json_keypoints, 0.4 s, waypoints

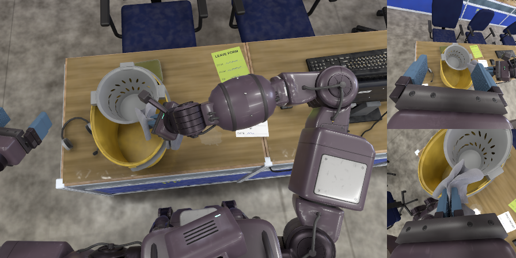R 490 112 1161, 27 56 -79, 90 -43 0, 6. L 462 382 1352, 85 -26 -46, -24 -97 10, 94. Camera 235 33 1902, 29 -4 -96, -11 -99 1
{"right": {"points": [458.1, 45.2, 1255.4, 478.4, 117.5, 1161.0, 501.5, 106.5, 1161.0]}, "left": {"points": [360.1, 413.6, 1407.5, 448.1, 327.3, 1357.8, 475.7, 437.4, 1346.5]}}

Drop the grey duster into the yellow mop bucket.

{"right": {"points": [438.3, 132.0, 1234.2, 453.9, 207.8, 1141.5, 479.8, 197.7, 1141.7]}, "left": {"points": [360.3, 413.4, 1407.7, 448.3, 327.1, 1358.2, 476.0, 437.1, 1346.9]}}
